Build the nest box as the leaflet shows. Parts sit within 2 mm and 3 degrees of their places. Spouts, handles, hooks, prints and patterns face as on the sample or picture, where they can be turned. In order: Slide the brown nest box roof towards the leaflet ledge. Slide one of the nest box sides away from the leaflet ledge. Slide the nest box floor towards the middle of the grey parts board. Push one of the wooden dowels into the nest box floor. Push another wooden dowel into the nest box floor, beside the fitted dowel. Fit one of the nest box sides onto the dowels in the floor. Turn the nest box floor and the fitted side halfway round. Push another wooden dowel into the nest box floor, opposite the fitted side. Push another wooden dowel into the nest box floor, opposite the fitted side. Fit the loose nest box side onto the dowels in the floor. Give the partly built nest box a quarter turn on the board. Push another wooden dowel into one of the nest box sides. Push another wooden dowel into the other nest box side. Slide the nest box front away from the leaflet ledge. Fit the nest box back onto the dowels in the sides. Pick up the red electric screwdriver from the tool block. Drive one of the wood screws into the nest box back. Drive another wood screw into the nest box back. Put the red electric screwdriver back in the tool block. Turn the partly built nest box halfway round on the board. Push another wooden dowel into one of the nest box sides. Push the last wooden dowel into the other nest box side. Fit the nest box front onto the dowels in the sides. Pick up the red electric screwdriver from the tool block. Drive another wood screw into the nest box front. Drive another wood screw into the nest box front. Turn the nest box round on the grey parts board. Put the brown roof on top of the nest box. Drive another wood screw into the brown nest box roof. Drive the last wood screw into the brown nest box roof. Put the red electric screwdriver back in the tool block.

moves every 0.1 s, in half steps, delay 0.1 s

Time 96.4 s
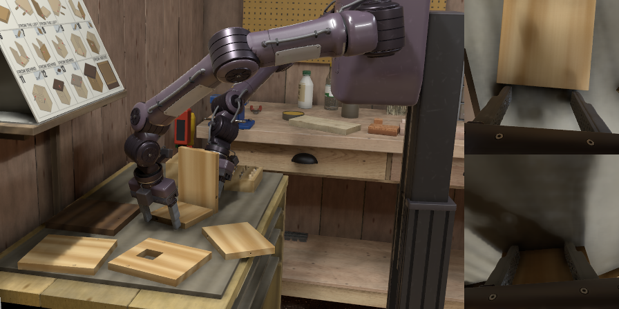C514 R485640656474587458585500447061e542545741 L463640621518594529585500447080e506529569

R495498488 L506498505
R494496486 L509498508
R493496483 L512498514
R490496481 L514498518503500500500
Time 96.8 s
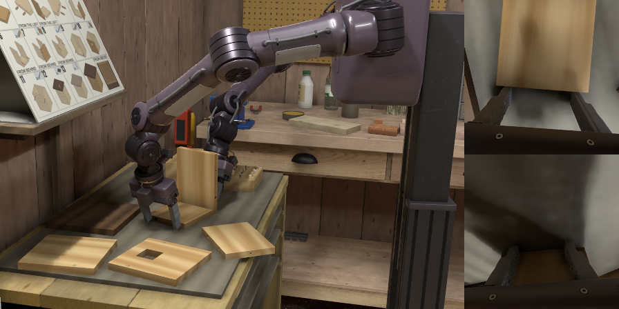C514 R485640655474587459585500447061e541546740 L463640620517595528585500448080e506528569

R489496479 L515498519
R490496478 L517498520
R490496478 L517500523
hold
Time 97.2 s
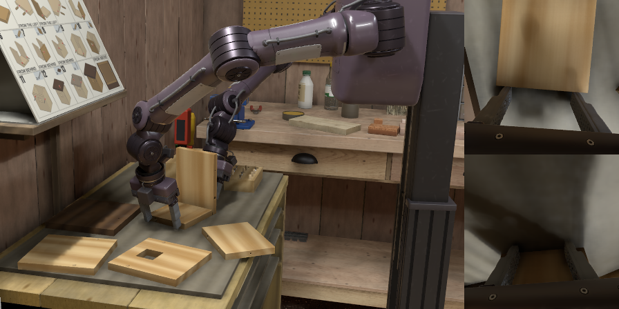C514 R484640654475588459585500448061e540546739 L463640620516595527585500448080e506528569

hold
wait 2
R490496478 L520498526
R489496477 L520498529
R486496474 L521500530
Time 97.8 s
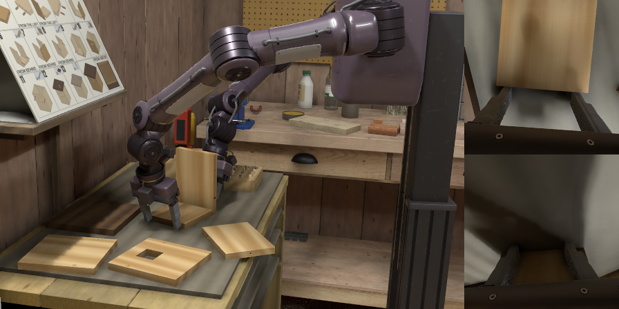C514 R484640654475588460585500448061e540546739 L463640620516595526586500448080e506528569

R484496473 L523500534
R486496471 L526500537
R484496470
L528498538
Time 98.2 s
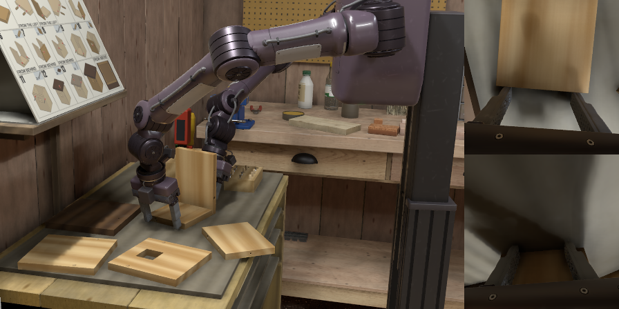C514 R484640654476589460585500448061e539546738 L463640620515596525586500448080e506528569

hold
R486494468 L525500538
hold
hold
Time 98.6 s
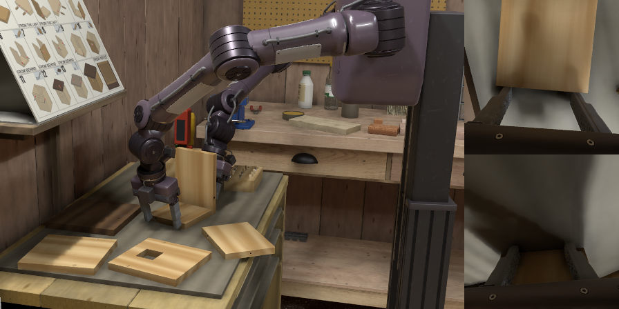C514 R484640654476589461585500448061e539546738 L463640621515596525586500448080e506528569

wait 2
L528500538
R484494467
R483494466 L528500541
hold
R482496463 L529500542
hold
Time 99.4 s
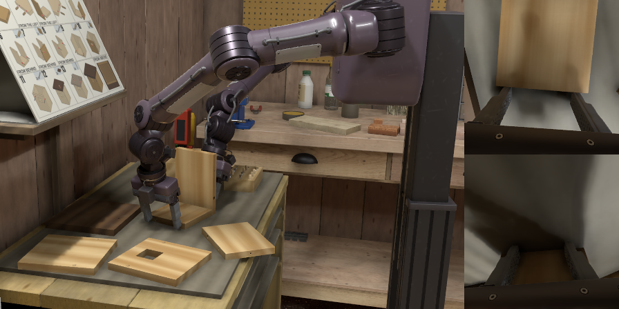C514 R484640654476589461585500448060e539546738 L463640621515596525586500448080e506528569

hold
L529500545
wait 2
R482494463
hold
R481494461
L531500547
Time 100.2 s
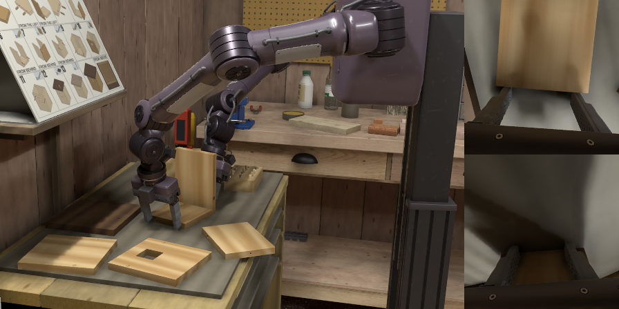C514 R484640654477589462585500448060e539546737 L463640621514596524586500448080e506528569

R479494460 L532500548
R481494459
hold
L534500549
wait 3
R481494461 L529500545
R484494467 L526500540
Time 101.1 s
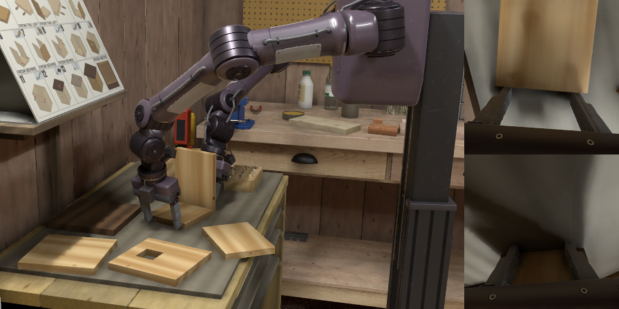C514 R484640654477589462585500448061e538546737 L463640620514596523586500448080e506528569

R489494474 L520500529
R495494482 L514496518
R501490493 L512484511510508495500
R509484505 L510466509507516501465
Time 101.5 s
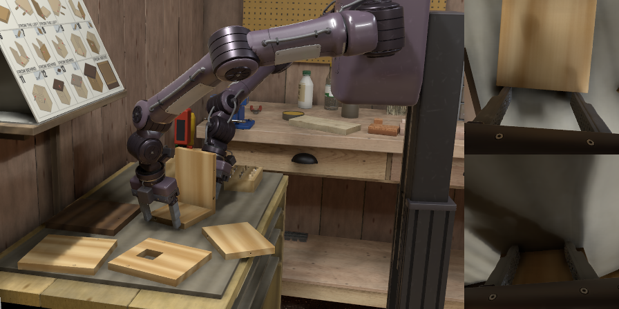C514 R484640654475588460585500448061e540546738 L463639621516595526585500447080e506528569

R518476519496496507500 L517438518503530508500
R526472531501490514462 L518416519501538514500
R530466535503482524500 L523404529499544516500
R532466537506476532500e546468544 L523404531498548517500
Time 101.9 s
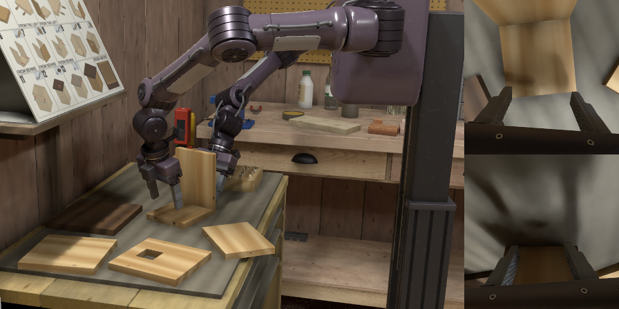C514 R487634659470585457587507452061e545543745 L466625625515596524570507429071e505518566

R533468538509472538500 L522410533497550516500
R533466535509470541500 L522418533497550516500e506428529
R535468536514472542500 L524428533496548513500
R535466536516474542500 L524438533496548513500
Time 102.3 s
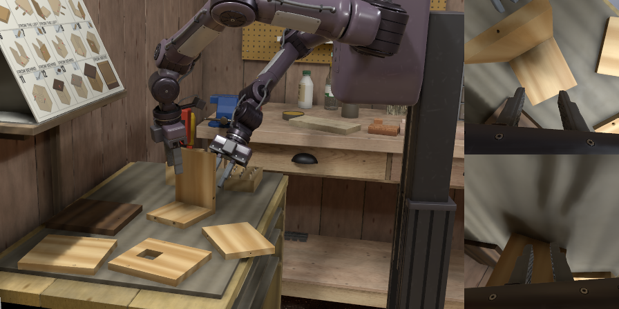C514 R494627667456578455590535472023e558536755 L471606633510598517537512408045e506501568

R536466535518476543500 L524448533496550513500
R536466532521476543500 L523458531495550512500
R539470532524478543500 L523468531493550510500
R537472531525480541500 L522478533493550510500
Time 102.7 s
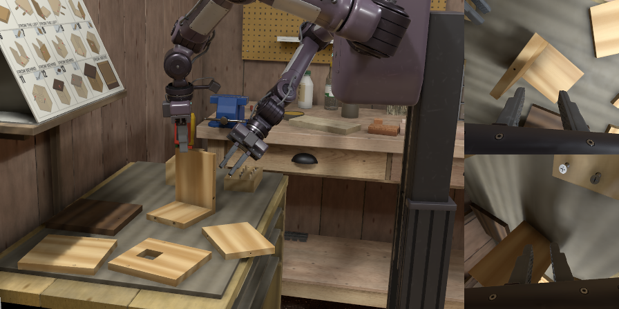C514 R502620675441568456577564495023e572531761 L476595640506599510499510401045e508490576

R537474531528482541500 L522486533493550510500
R537474531530484541500 L521492530493548507500
R537478531533486538500 L520502526493544507500
R535482526535488536500 L518514522495538506500
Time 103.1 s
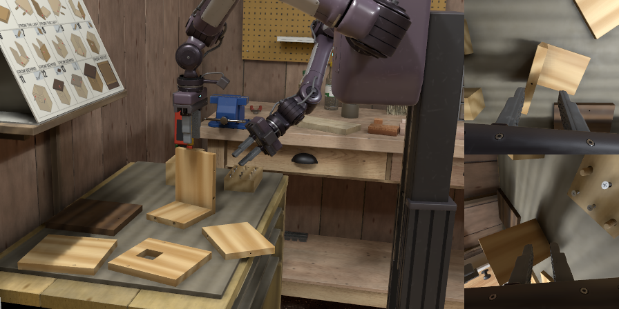C514 R510614683427557461553582520023e582527763 L480592648502600503462503408045e511485586

R534486525539490535500 L512520514497524503500
R534490525541492535500 L506520505499512501500e494522516
R531494522541492532500 L503512500e493518507
R529498521544494529500 Le496510504
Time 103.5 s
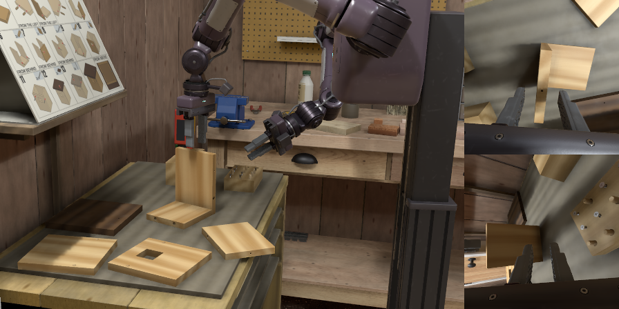C514 R518612689417547470529583548023e585528763 L482597651500600500447500415045e512486592

R528500523545494527500
R525504523545494525500e501534493
R521508524548494522500e512532492
R517508526549494520500e515528492
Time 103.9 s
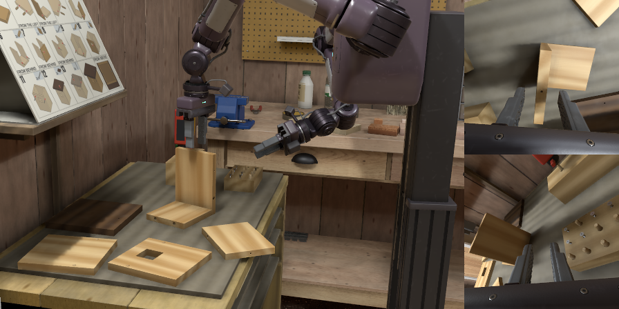C514 R523612694410538480512566575023e584535761 L482597651500600500447500415045e511487592

R514510529549494517500e517522493
R510512531550494513500e517518493
R506514532550494510500e518512495
R505514534550492510500e517508496
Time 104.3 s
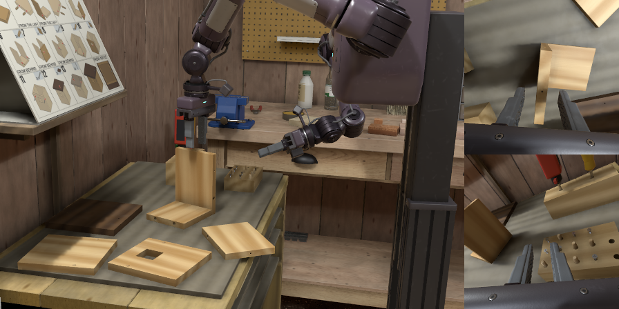C514 R526615701406533490501534594023e588540760 L482597651500600500447500415045e511487592

R502518531544492508500e517508496
R499522526536494505500e515510495
R499520516524498503500e512512495
R499516507513500501500e508512494
